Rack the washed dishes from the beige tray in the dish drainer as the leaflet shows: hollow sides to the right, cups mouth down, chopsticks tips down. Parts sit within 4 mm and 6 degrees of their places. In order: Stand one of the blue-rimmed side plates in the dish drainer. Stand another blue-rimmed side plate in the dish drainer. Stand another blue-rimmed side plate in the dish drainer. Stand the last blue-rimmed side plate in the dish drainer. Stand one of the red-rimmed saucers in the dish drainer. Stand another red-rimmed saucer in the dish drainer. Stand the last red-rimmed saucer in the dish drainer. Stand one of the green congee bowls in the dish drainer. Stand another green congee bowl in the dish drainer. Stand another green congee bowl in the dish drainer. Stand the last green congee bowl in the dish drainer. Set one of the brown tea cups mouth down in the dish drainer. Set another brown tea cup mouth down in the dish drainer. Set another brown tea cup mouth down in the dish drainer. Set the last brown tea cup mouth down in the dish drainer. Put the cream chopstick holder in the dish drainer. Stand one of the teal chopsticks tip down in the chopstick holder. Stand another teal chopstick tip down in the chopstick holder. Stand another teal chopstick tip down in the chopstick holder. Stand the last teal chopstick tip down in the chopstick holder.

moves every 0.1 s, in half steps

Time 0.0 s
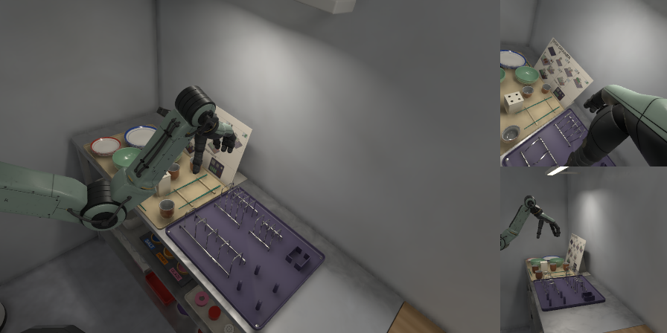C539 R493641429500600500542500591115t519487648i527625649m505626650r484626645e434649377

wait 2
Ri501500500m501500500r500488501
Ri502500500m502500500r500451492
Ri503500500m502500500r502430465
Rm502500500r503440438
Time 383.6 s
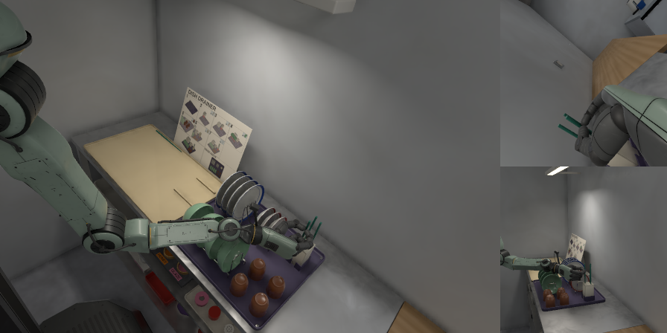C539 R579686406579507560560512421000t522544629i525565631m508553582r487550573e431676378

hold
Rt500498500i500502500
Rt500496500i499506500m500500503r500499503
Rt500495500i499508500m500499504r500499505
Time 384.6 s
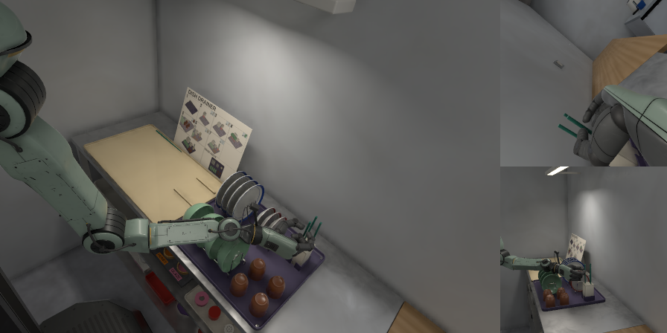C539 R579686406579507560560512421005t522539629i524573631m508552589r487549579e431676378

hold
hold
R496494498
R494488495
R486476487
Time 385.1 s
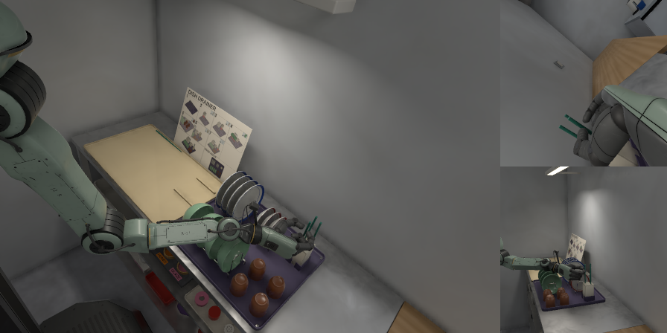C539 R578685406579507560560512421005t522539629i524573631m508553589r487549579e431676377

R479466484
R478466485
R482470487
R491484491
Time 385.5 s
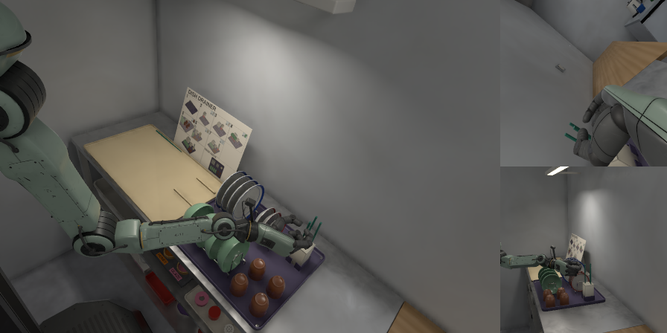C539 R574678402579507560560512421005t522539629i524573631m508553589r487549579e426677376

hold
hold
hold
R496486505496494500500t500499500i500502500
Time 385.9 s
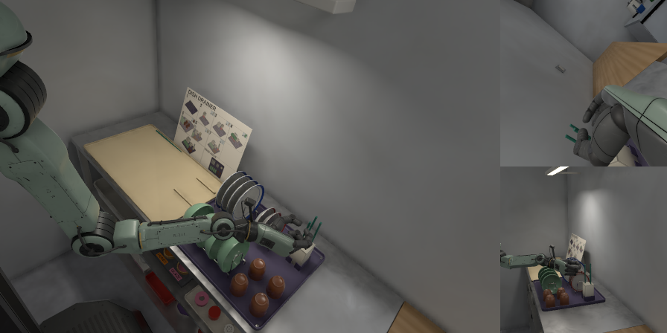C539 R574677402579507560560512421005t522539629i524573631m508553589r487549579e425677376

R492472507491488500500t500498500i500503500
R489468508488486501500t500500499i500501500
R483468517487484500500t500497500i499503500
R475466526484480501500t500499500i499500500
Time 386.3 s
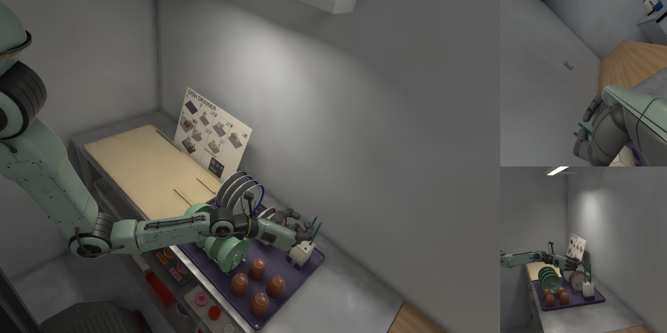C539 R571671405573513567567506426007t522538629i524576631m508553589r487549579e424678375

R460468543481476502500t500496500i499503500
R443472562481474502500i500501500
R429478577481474502500t500496500i499504500
R421486585479474501500t500498500i500501500
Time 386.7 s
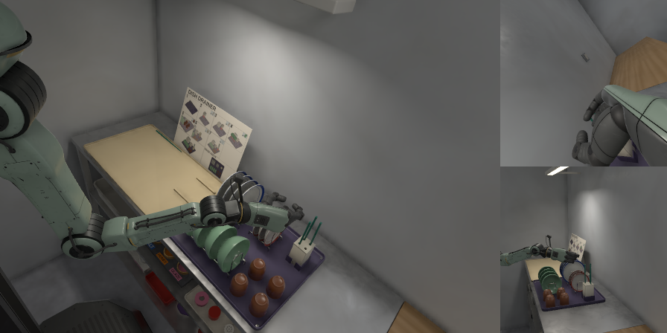C539 R558665418559525577580498440012t522534629i523578631m508553589r487549579e419679375

R417494587481474502500t500497500i499504500
R417502589484476501500i500501500
R416506591484476501500t501496500i500504500
R416508591486478502500t500498500i500501500
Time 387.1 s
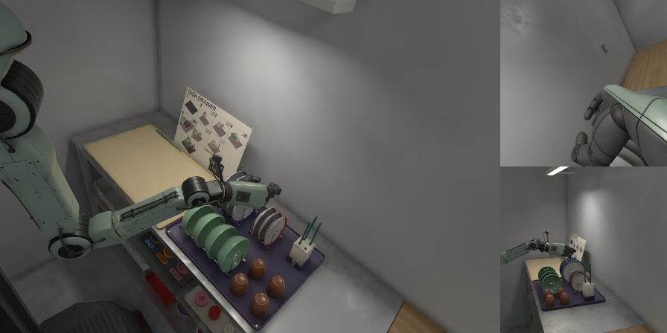C539 R539665438544537582589491455017t522531629i523581631m508553589r487549579e410680374

R417512589486480502500t500497500i499504499
R418514590486480502500i500501499
R418516590488480503500t500497500i499504500
R417518589488480501500i500501500
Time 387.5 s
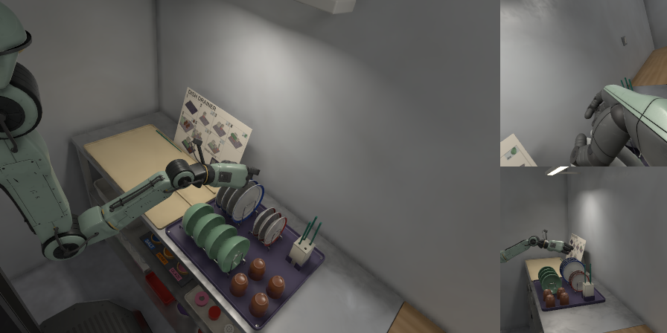C539 R520668457532546583595489470021t522528629i523584630m508553589r487549579e405680373

R417520589488482501500t500496500i499504500
R417522589488482503500t500498501i500501500
R418524590488482503500t500497500i500504500
R418524590488482503500t500497503i500501501
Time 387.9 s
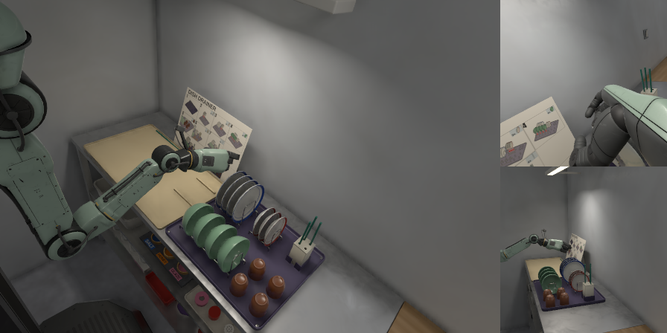C539 R501673477521554581598488483026t522525629i522588630m508553589r487549579e405680374

R418526590488482503500t499496503i499504503
R418526590488482501500t498497505i499503504
R417528589488482501500t499498502i499503503
R417528589488482503500t497496506i498505507
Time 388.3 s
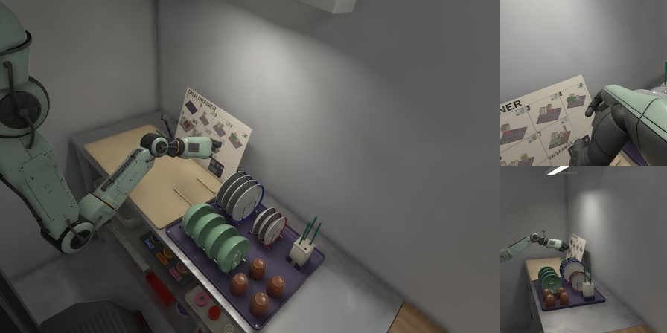C539 R482680497510562578599488497033t520520634i521592634m508553589r487549579e407680380

R419530588486482502500t497493511i498507512
R421530589486482502500t499492513i499507514
R419532588488482503500t502494510i500504509
R420534586488482503500t503499504i500502503
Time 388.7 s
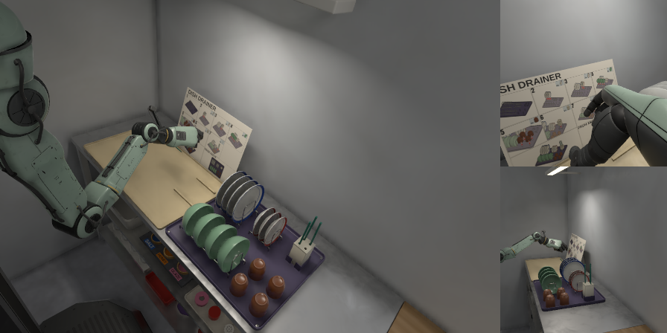C539 R463687516500570571599489511046t519511647i519601649m508553589r487549579e408678391

R420534586486480502500i500501501
R420534586486480502500t501499500
R422538587486480502500
R422540587486480502500t498498501
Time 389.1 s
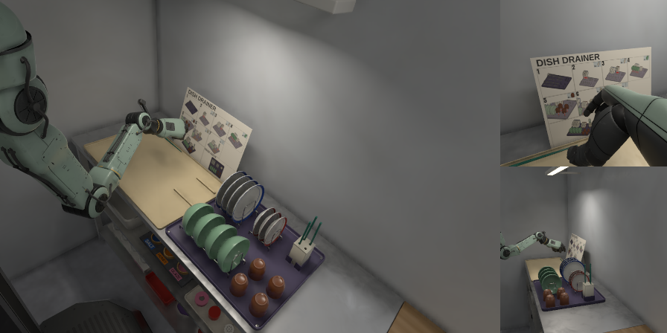C539 R445696535489577562596493526047t521511648i519602650m508553589r487549579e408674406

R422542587483478503500
R425546586483476503500t499500500
R432546579483476503500
R442544568481476502500
